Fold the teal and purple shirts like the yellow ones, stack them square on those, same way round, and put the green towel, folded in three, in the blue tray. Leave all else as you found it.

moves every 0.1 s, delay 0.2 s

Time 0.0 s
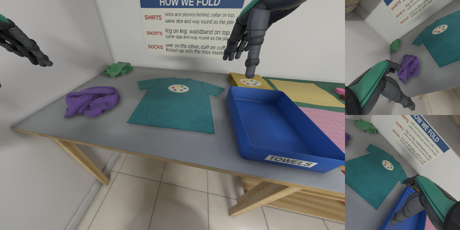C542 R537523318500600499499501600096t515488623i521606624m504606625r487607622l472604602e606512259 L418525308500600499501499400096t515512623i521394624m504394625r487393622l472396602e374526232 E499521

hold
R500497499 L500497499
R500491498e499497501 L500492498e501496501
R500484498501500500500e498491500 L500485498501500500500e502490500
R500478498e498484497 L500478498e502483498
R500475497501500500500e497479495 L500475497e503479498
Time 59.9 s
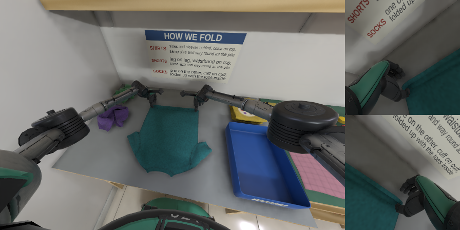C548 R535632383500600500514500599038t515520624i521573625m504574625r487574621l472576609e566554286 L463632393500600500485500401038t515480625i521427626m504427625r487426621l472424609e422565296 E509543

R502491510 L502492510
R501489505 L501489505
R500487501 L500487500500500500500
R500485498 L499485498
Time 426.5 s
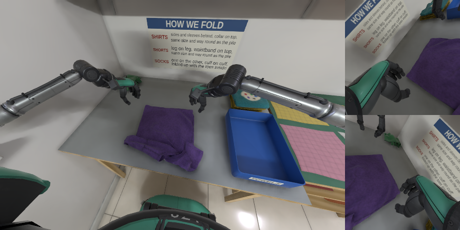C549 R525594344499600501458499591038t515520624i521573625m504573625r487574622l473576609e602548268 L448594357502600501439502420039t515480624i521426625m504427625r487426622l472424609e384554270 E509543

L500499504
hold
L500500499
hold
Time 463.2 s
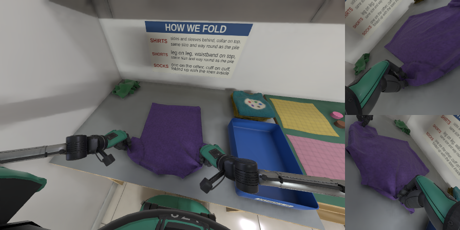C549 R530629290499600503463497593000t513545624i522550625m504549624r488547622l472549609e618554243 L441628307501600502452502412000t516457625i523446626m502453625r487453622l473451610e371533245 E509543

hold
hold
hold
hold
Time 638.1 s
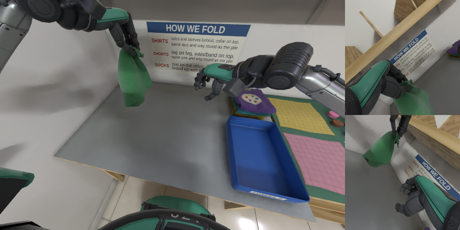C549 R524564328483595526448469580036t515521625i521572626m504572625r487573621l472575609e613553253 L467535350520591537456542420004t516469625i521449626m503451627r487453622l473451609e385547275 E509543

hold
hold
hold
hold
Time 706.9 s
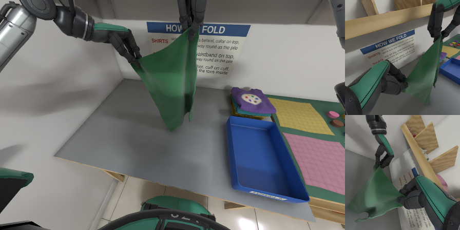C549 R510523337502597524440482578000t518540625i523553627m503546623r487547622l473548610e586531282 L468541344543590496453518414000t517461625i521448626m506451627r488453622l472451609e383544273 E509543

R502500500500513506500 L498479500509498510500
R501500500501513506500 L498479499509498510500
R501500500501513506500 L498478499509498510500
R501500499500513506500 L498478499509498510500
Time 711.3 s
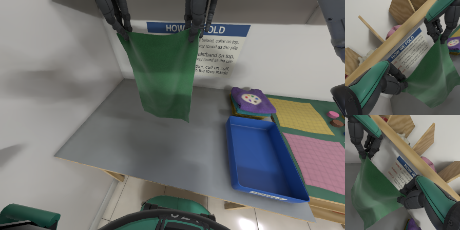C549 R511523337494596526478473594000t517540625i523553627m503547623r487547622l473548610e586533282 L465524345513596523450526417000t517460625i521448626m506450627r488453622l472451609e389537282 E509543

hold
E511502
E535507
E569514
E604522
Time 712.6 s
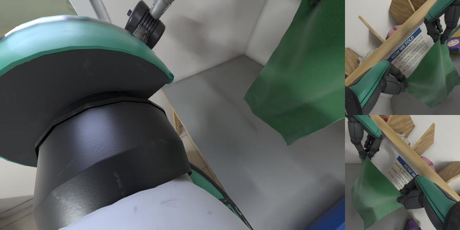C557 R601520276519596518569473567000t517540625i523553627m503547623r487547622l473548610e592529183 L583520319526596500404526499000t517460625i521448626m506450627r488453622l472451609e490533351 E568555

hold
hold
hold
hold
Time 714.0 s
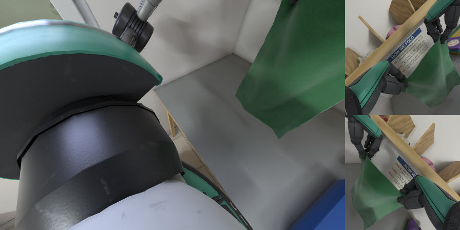C555 R579521307512596524543473586000t517540625i523553627m503547623r487547622l473548610e602530216 L548521342525596509409526467000t517460625i521448626m506450627r488453622l472451609e450534341 E548552

hold
hold
hold
hold
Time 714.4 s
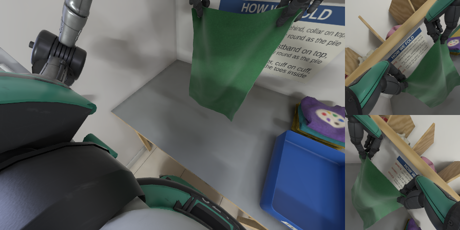C553 R554522325505596526517473595000t517540625i523553627m503547623r487547622l473548610e601531244 L515522350521596516422526443000t517460625i521448626m506450627r488453622l472451609e420535322 E532549

hold
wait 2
R500495499501501500500e501494499 L500495499500500499500
R500489498502501500500 L499489499501499498500
R500482497504502499500 L498482498502498497500
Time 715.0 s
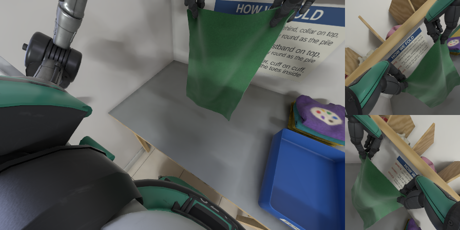C553 R553521325505596526517473595000t517540625i523553627m503547623r487547622l473548610e601530245 L514521350521596516422527443000t517460625i521448626m506450627r488453622l472451609e420535321 E532549

R499477497505502499500 L498477497503498496500
R498479497505502499500 L499479496503498496500
R499485498 L499484497503499497500
R500492499501501500500
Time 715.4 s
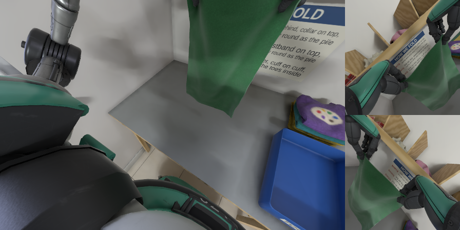C553 R553513325506595532519467593000t517540625i523553627m503547624r487547622l473548610e601526245 L513513349526595519425532442000t517460625i521448626m506450627r488453622l472451609e421533322 E532549

L500497500
hold
hold
hold
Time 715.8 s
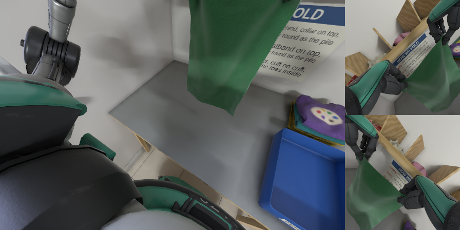C553 R553511324507594533520467592000t517540625i523553627m503547624r487547622l473548610e600525245 L513511349527594521426534442000t517460625i521448626m506450627r488453622l472451609e421532322 E532549

hold
hold
hold
hold
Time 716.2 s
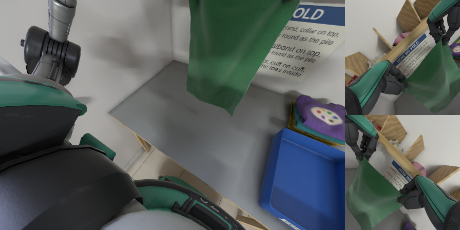C553 R553511324507594533520467592000t517540625i523553627m503547624r487547622l473548610e600525245 L513511349527594521426534442000t517460625i521448626m506450627r488453622l472451609e421532322 E532549

hold
hold
B500501495
B499501488
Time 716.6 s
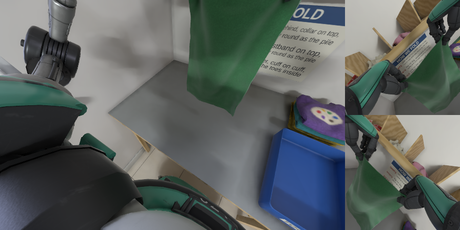C553 R553511324507594533519467592000t517540625i523553627m503547624r487547622l473548610e600525245 L513511349527594521426534442000t517460625i521448626m506450627r488453622l472451609e421532322 E532549

B498502479
B498502472
B497503463
B497504456
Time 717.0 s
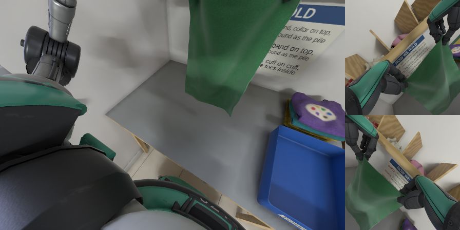C553 R553511324507594533520467592000t517540625i523553627m503547624r487547622l473548610e600525245 L513511349527594521426534442000t517460625i521448626m506450627r488453622l472451609e421532322 E532549

B496505448
B496505441
B495505435
B495506430
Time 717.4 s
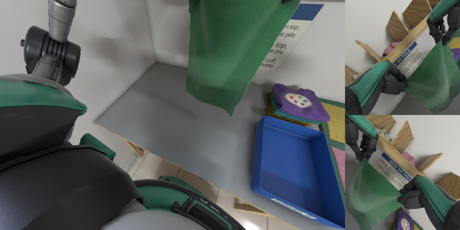C554 R553511324507594533519467592000t517540625i523553627m503547624r487547622l473548610e600525245 L513511349527594521426534442000t517460625i521448626m506451627r488453622l472451609e421532322 E532549

B495506425
B495506420
B495507416
B494507413
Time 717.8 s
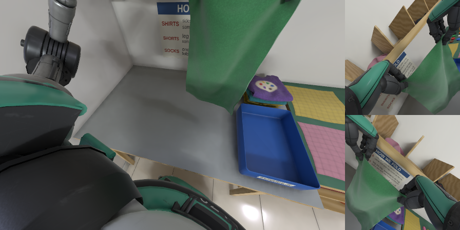C553 R553511324507594533519467592000t517540625i523553626m503547624r487547622l473548610e600525245 L513511349527594521426534442000t517460625i521448626m506451627r488453622l472451609e421532322 E532549

B494507411
B493507410
L500499499 B494508409
B494508409
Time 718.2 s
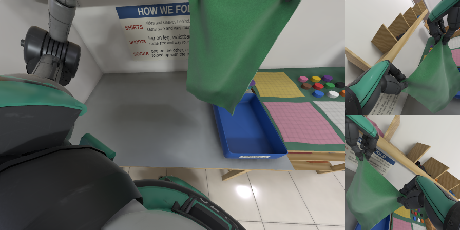C553 R553511324507594533519467592000t516540625i523553626m503547624r487547622l473548610e600525245 L513511349527594521426534442000t518460625i521448626m506451626r488453622l472451609e421532322 E532549

B494508410
B493507412
B494507415
B495507418
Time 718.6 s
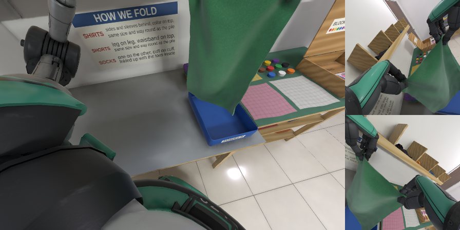C554 R553511324507594533519467592000t516540625i523553626m503548624r487547622l473548610e600525245 L513511349527594521426534442000t518460625i521448626m506451626r488453622l472451609e421532322 E532549

B495507421
B495506426
B495505432
B495505438
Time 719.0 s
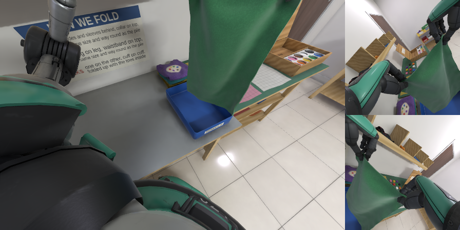C553 R553511324507594533519467592000t516540625i523553626m503548624r487547622l473548610e600525245 L513511349527594521426534442000t518460625i521448626m506451626r488453622l472451609e421532322 E532549

B496505444
B497504450
B497503458
B497503466
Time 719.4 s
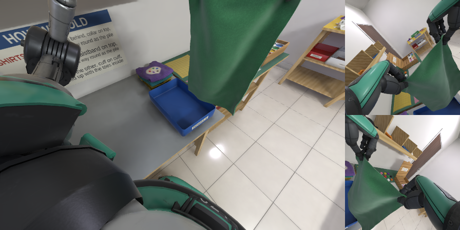C553 R553511324507594533519466592000t516541625i523553626m503548624r487547622l473548610e600525246 L513511349527594521426534442000t518460624i521448626m506451626r488453622l472451609e421532322 E532549

B498502474
B499501482
B499501491
hold
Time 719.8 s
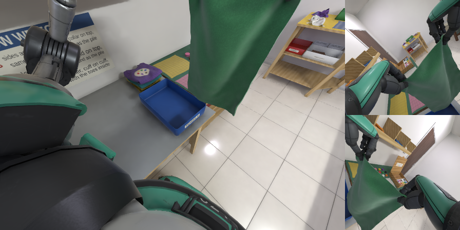C553 R553511324507594533519467592000t516541625i523553626m503548624r487547622l473548610e600525245 L513511349527594521426534442000t518460624i521448626m506451626r488453622l472451609e421532322 E532549

hold
hold
hold
hold
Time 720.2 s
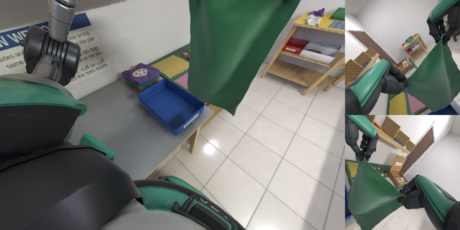C553 R553511324507594533519467592000t516541625i523553626m503548624r487547622l473548610e600525245 L513511349527594521426534442000t518460624i521448626m506451626r488453622l472451609e421532322 E532549

hold
hold
hold
hold
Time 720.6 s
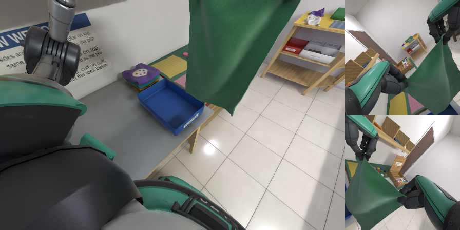C553 R553511324507594533519467592000t516541625i523553626m503548624r487547622l473548610e600525245 L513511349527594521426534442000t518460624i521448626m506451626r488453622l472451609e421532322 E532549

hold
hold
hold
hold
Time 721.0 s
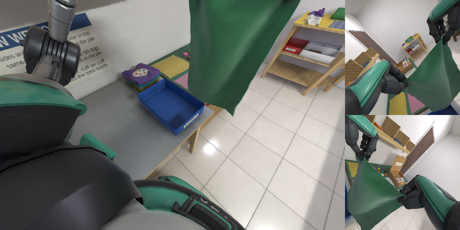C553 R553511324507594533519467592000t516541625i523553626m503548624r487547622l473548610e600525245 L513511349527594521426534442000t518460624i521448626m506451626r488453622l472451609e421532322 E532549

hold
hold
hold
hold
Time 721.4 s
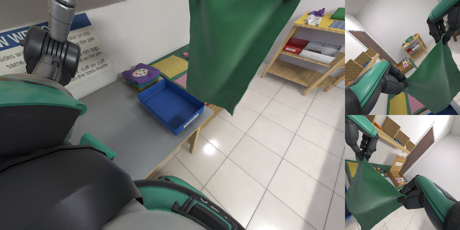C553 R553511324507594533519467592000t516541625i523553626m503548624r487547622l473548610e600525245 L513511349527594521426534442000t518460624i521448626m506451626r488453622l472451609e421532322 E532549

hold
hold
hold
hold
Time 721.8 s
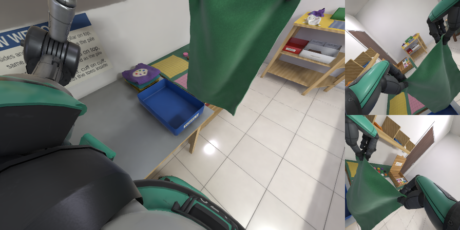C553 R553511324507594533519467592000t516541625i523553626m503548624r487547622l473548610e600525245 L513511349527594521426534442000t518460624i521448626m506451626r488453622l472451609e421532322 E532549

hold
hold
hold
hold
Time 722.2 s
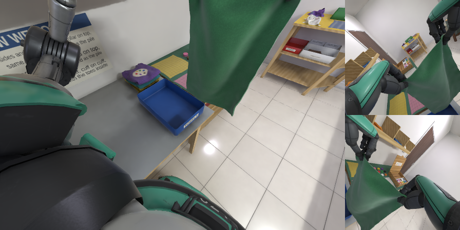C553 R553511324507594533519467592000t516541625i523553626m503548624r487547622l473548610e600525245 L513511349527594521426534442000t518460624i521448626m506451626r488453622l472451609e421532322 E532549

hold
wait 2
R495500503500501500500 L496500504500501500500
R490500506500502500500 L492500509500502500500
R481500511500504500500 L485500516500503500500
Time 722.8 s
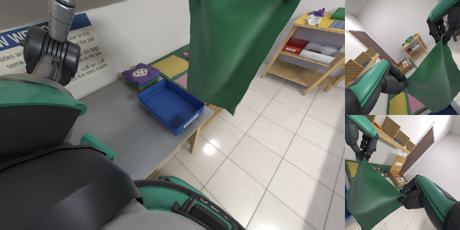C553 R553511324507594533520467592000t516541625i523553626m503548624r487547622l473548610e600525246 L513511349527594521426534442000t518460624i521448626m506451626r488453622l472451609e421532322 E532549

R476500515500505500500 L480500521500503500500
R471500518499505500500e478485518 L477501524500504501500
R470501519499505500500e478476514 L476501525499504501500m499511494
R470500519500505500500e478469510 L476500525499504500500
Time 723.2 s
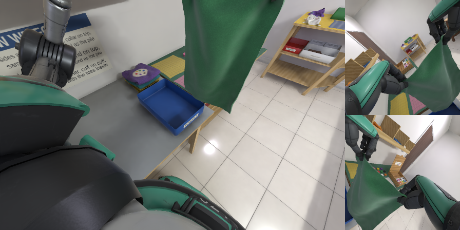C553 R545511329508594532525467591000t516541625i523552626m503548624r487547622l473548610e593521252 L507511356527594520424534445000t518460624i521447626m506451626r488453622l472451609e416533320 E532549

R470500518500505500500e478468507 L476500525500504500500e493498496
R471500518500505501500e475472508 L476500524500504501500e493499496
R471501518500505501500e471482511 L477501524500504501500e497501498
R473499518500505501500e470488512 L478500524500504500500
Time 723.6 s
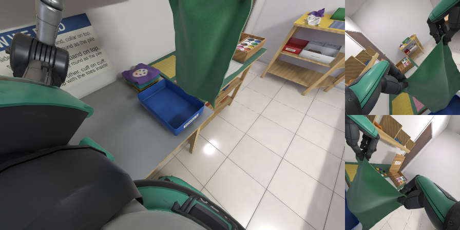C553 R533512337511595530531468590000t516541625i523552626m503548624r487547622l473548610e583509256 L497512366528594518420533449000t518460624i521448626m505452626r488453622l472451609e413534318 E532549

R474501516500505500500e470488510 L480501523500504500500
R476501515500505500500m502492496e471485506 L481501521500503501500
R478500513500505500500e472483503 L484500518500503501500
R482500510500505500500e475484501 L487501515500504501500
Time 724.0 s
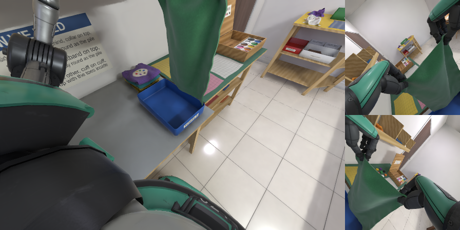C554 R523512344512595529537469587000t516541625i523552626m503548624r487547622l473548610e571503260 L489512375528595516418532454000t518460624i521448626m505452626r488453622l472451609e413533318 E532549

R486500508500505500500e478485499 L490501513500504501500
R490502506500505500500e482489499 L494502510500504501500
R494503505500504500500e486492499 L497503507500503501500
R498506503499503501500e493496499 L501506505500502501500
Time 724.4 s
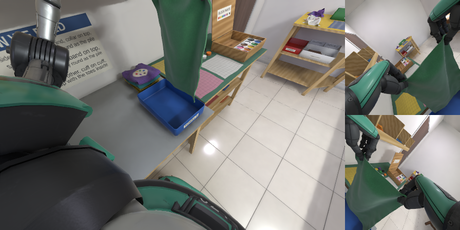C553 R516513348515595527544469585000t516541625i523552626m505549625r487547622l473548610e561497261 L484513382528595514415531458000t518460624i521447626m505452626r488453622l472451609e415533319 E532549

R501512502e500499499 L502512503499501502500
R503520502498500502500e504499499 L504519503499500503500
R504526503498500502500e506500499 L504525503499500503500
R504530504497500502500e505501499 L504531503499500503500
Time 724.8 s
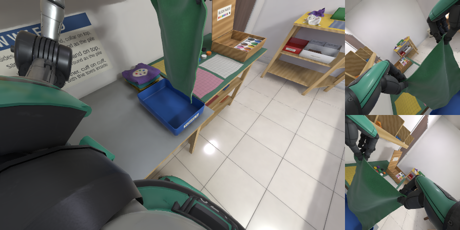C553 R515516349515596526547470583000t516541625i523552626m505549625r487547622l473548610e560496260 L483516384526596512413529460000t518460624i521447626m505452626r488453622l472451609e416534319 E532549

R504531504e505505502 L503531503498500502500
R504525503498500501500 L503526503499500502500
R503518502498500501500 L503517502
R502509500 L502510500
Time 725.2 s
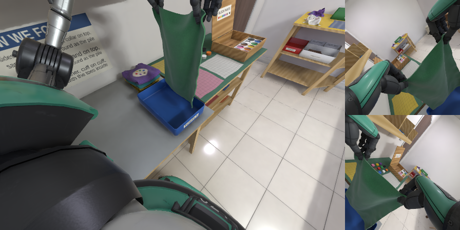C553 R517529351513597522547474584000t516541625i523552626m505549625r487547622l473548610e562498261 L485528385523597511412525459000t518460624i521447626m505452626r488453622l472451609e413537318 E532549

hold
hold
hold
hold
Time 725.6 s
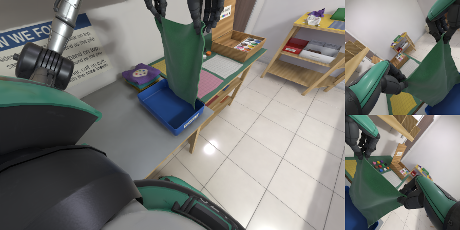C553 R517532351512597521547476585000t516541625i523552626m505549625r487547622l473548610e563499261 L485532385522597511412525459000t518460624i521447626m505452626r488453622l472451609e413538317 E532549

L500499500
R501499500 L501499500
hold
hold
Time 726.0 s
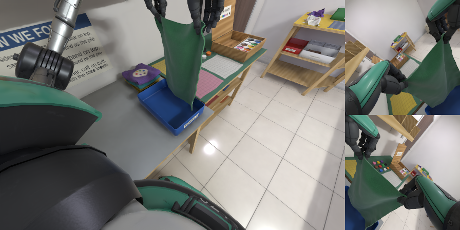C553 R517532351512597521547476585000t516541625i523552626m505549625r487547622l473548610e563499261 L485532385522597511412525459000t518460624i521447626m505452626r488453622l472451609e413538317 E532549

hold
hold
hold
hold
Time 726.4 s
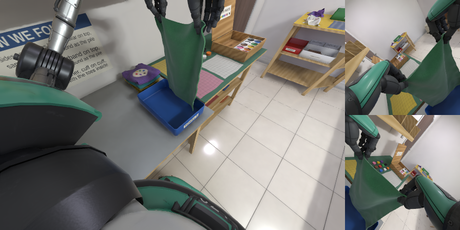C553 R517532351512597521547476585000t516541625i523552626m505549625r487547622l473548610e563499261 L486532385522597511412525459000t518460624i521447626m505452626r488453622l472451609e413538317 E532549

hold
hold
hold
hold
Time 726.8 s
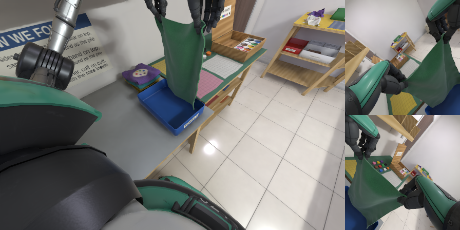C553 R517532351512597521547476585000t516541625i523552626m505549625r487547622l473548610e563499261 L486532385522597511412525459000t518460624i521447626m505452626r488453622l472451609e413538317 E532549

hold
hold
hold
hold
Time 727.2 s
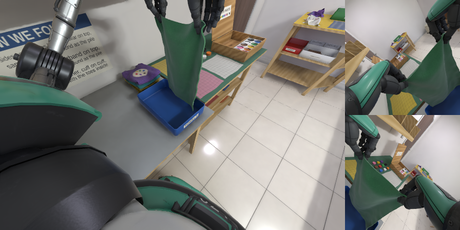C553 R517532351512597521547476585000t516541625i523552626m505549625r487547622l473548610e563499261 L486532385522597511412525459000t518460624i521447626m505452626r488453622l472451609e413538317 E532549

hold
hold
hold
hold
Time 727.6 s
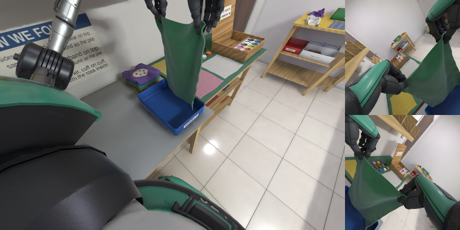C553 R517532351512597521547476585000t516541625i523552626m505549625r487547622l473548610e563499261 L486532385522597511412525459000t518460624i521447626m505452626r488453622l472451609e413538317 E532549

hold
hold
hold
hold
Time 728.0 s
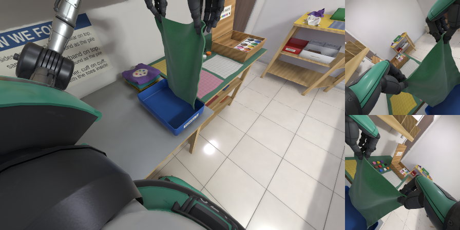C553 R517532351512597521547476585000t516541625i523552626m505549625r487547622l473548610e563499261 L486532385522597511412525459000t518460624i521447626m505452626r488453622l472451609e413538317 E532549

hold
hold
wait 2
R502502502 L502502501499500501500
R504505504 L504505503
